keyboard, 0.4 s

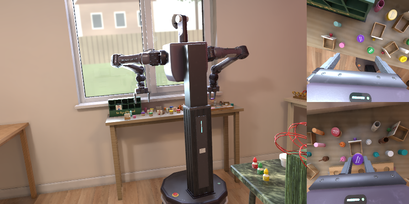R 537 381 2133, -3 97 26, 99 0 13, 34. L -123 340 1975, 0 100 0, 95 0 30, 110. Base. Camera 481, -1 17 98, 100 7 0

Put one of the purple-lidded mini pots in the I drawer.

R> a7 f5 w31 q2 x5 L> d29 f20 w59 i4 q7 j2 x37
